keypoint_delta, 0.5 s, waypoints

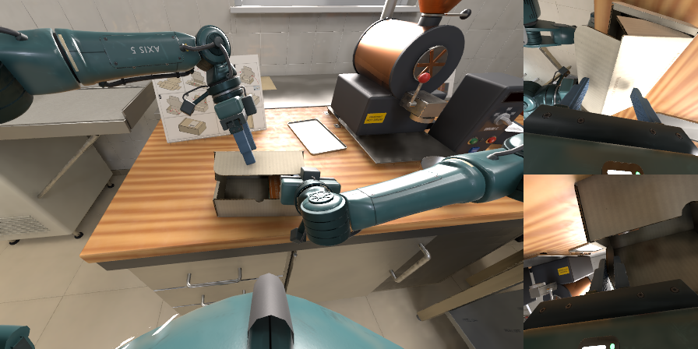R 94 329 350, 1 45 89, -100 -3 3, 12. L -26 261 363, 33 91 -25, 0 27 96, 75. Base. Head 2 42. Camera 438, 0 68 74, 100 0 0

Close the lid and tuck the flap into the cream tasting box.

R510478486521518483531528483 L499506501501500496502497497 B500500500
